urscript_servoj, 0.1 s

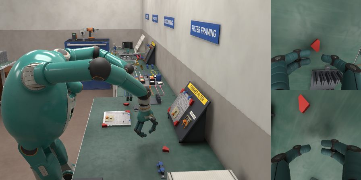R joints 106 51 -115 85 -73 50 18, 544 -189 54, 10 6 -99, -86 -49 -11, 23, tips 0 -21 129, 12 20 130, -12 19 130. L joints 75 75 -78 96 -97 77 134, 468 378 49, -2 14 -99, -7 99 14, 24, tips 0 21 130, 12 -20 131, -12 -20 130. Torso joints 474. Base. Camera 410 -1377 676, 6 95 -30, 100 -6 0
servoj([1.8466, 0.8896, -2.0081, 1.4901, -1.2742, 0.8661, 0.3183]) # right
rq_move(208) # right
set_thumb([0.000, -0.021, 0.129]) # right
set_index([0.012, 0.020, 0.130]) # right
set_middle([-0.012, 0.019, 0.130]) # right
servoj([1.3120, 1.3011, -1.3626, 1.6717, -1.6873, 1.3443, 2.3334]) # left
rq_move(206) # left
set_thumb([0.000, 0.021, 0.130]) # left
set_index([0.012, -0.020, 0.131]) # left
set_middle([-0.012, -0.020, 0.130]) # left
set_torso([0.474])
set_base([0.000, 0.000, 0.0000])

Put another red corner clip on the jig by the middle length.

servoj([1.7921, 0.8921, -1.9694, 1.3244, -1.2263, 0.8974, 0.1875]) # right
set_index([0.012, 0.019, 0.130]) # right
set_middle([-0.012, -0.020, 0.131]) # left
set_base([0.000, 0.000, -0.0001])
